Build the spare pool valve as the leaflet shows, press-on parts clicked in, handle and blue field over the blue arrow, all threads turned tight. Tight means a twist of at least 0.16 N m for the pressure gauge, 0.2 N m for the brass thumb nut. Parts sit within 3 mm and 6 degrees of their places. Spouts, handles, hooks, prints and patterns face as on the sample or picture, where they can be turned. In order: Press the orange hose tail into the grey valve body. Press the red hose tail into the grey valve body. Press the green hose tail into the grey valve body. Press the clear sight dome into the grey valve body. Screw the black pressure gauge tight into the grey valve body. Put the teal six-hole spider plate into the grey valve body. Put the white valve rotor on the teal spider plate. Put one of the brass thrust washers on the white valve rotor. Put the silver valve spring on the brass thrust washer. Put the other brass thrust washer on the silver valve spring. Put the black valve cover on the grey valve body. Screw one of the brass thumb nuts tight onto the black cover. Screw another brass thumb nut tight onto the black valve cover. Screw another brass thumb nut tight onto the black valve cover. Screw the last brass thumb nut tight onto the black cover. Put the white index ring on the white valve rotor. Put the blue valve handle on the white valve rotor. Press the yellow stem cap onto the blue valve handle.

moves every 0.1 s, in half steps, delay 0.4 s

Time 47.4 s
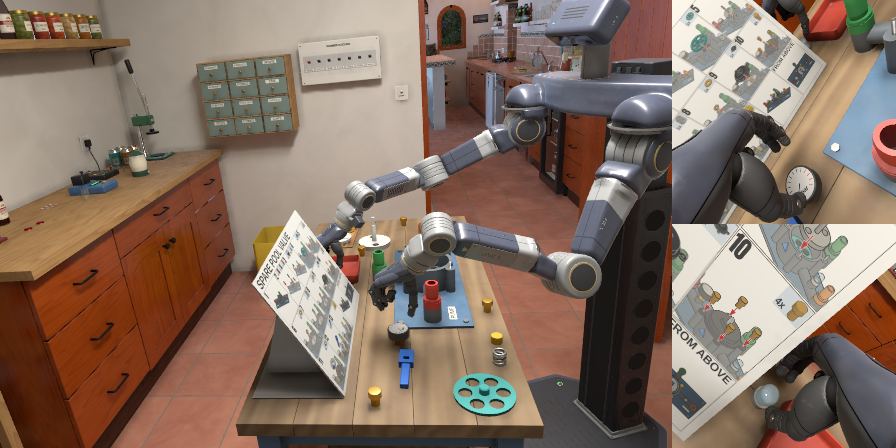C520 R479653566499600500401499485036t515521624i524572625m506572626r490540566l479539560e565602623 L521648495499600501581501442056t515489624i523418625m506418625r490460566l479461560e613626481

hold
hold
L501498501
R500498503 L500498503
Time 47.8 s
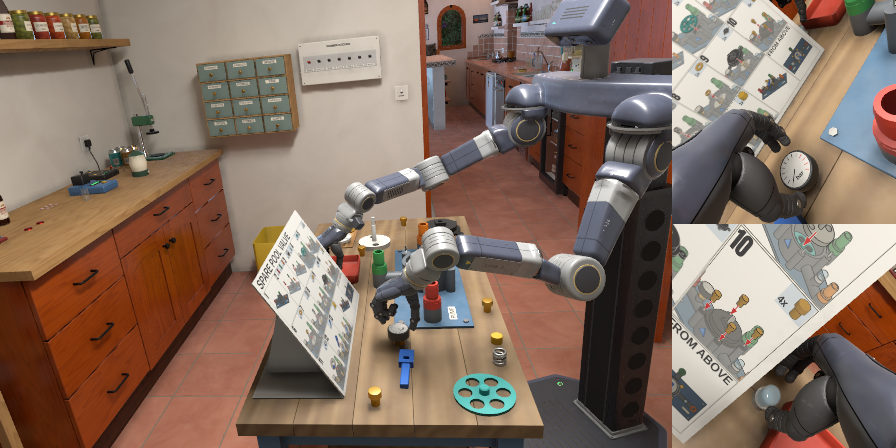C520 R479653566499600500401499485036t515521624i524572625m506572626r490540566l479539560e565602623 L521652494499600500581501442056t515489624i523418625m506418625r490460566l479461560e614626481

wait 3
R504514501 L503498500
R504530501
R503536500501500499500
R503532500
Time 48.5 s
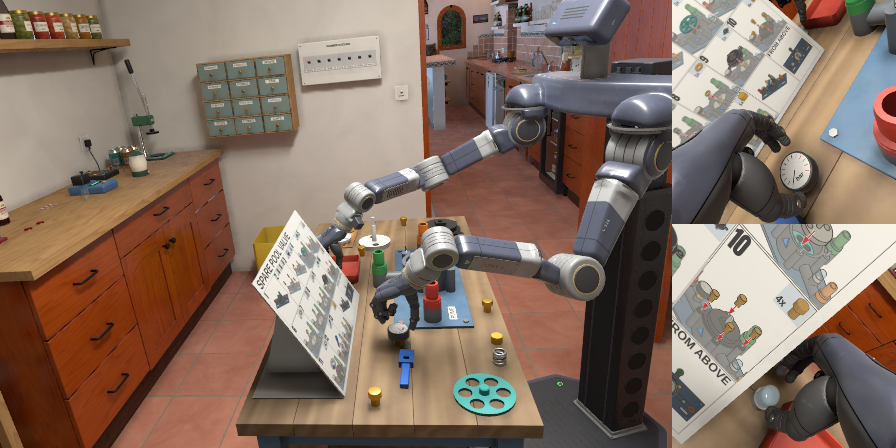C520 R479653566499600500401499485036t515521624i524572625m506572626r490540566l479539560e565602623 L521652494499600500581501442056t515489624i523418625m506418625r490460566l479461560e614626481

R503518500
hold
hold
Rt500504501i500496500m500495500
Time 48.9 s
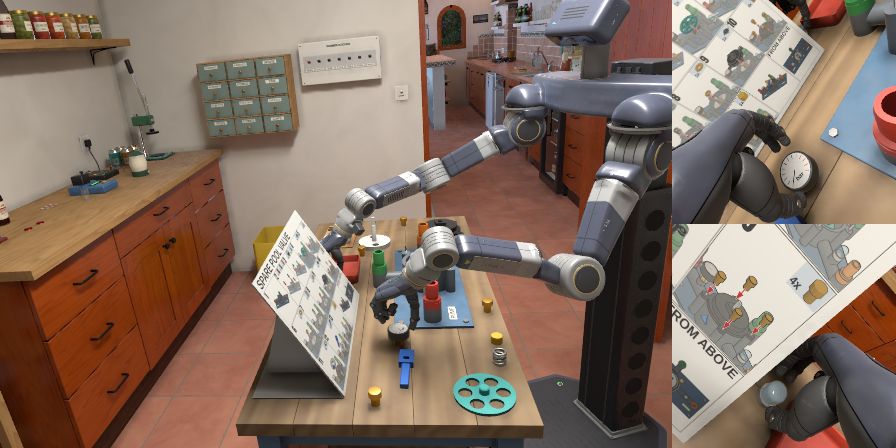C520 R479659566500600500401500485036t515521624i524572625m506572626r490540566l479539560e566605621 L521652494499600500581501442056t515489624i523418625m506418625r490460566l479461560e614626481

Ri500495500
Rt500505500i500495500m500494500
Rt500506500i500495500m500494500
Rt500506500i500495500m500494500
Rt500505500i500495500m500494500
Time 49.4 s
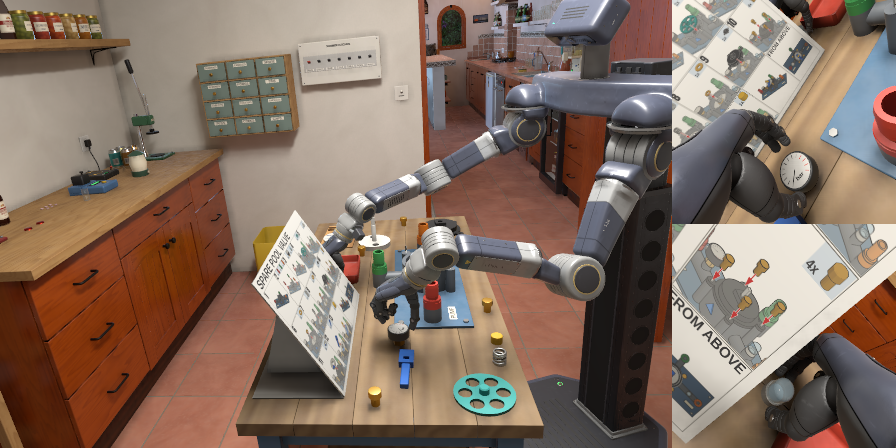C520 R479660566500600500401500485033t515523624i524571625m506570626r490540566l479539560e566605621 L521652494499600500581501442056t515489624i523418625m506418625r490460566l479461560e614626481

Rt500500499i500494500m500500499
R503500500t500509498i499497499m500496498r500500499l500500499
Rt501517495i499495498m500493497r500500497l500500497
Rt502521494i499494497m500491497l501500497
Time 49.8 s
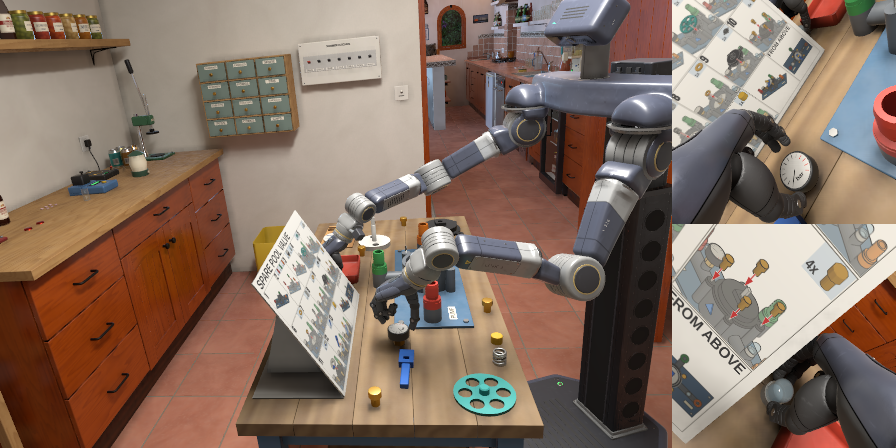C520 R479660566500600500401500485022t515527625i524565626m506564626r490540566l479539560e566605621 L521652494499600500581501442056t515489624i523418625m506418625r490460566l479461560e614626481

Rt502516495i499494498m500493497r500500497
Rm500492497r500500497l501501497
Rr500500497
Ri499493498r500500497
